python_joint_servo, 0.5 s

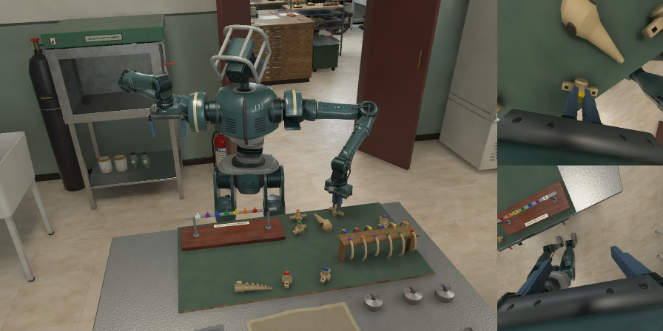R joints 0 119 32 123 -48 98 -136, 289 -300 415, 0 0 -100, 0 -100 0, 110. L joints 63 89 -93 122 72 -65 -7, 298 393 55, 0 0 -100, -69 -72 0, 9. Torso joints 495. Base. Camera 1748 76 1079, -87 -4 -49, -2 100 -3
right.servo_j([0.002, 2.071, 0.566, 2.142, -0.843, 1.708, -2.368])
right.gripper.move(0.110)
left.servo_j([1.092, 1.552, -1.628, 2.125, 1.258, -1.127, -0.119])
left.gripper.move(0.009)
torso.move(0.495)
base.move(0.000, 0.000, 0.000)

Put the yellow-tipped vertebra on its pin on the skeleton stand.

left.servo_j([1.145, 1.573, -1.556, 2.188, 1.326, -1.240, -0.120])
left.gripper.move(0.000)
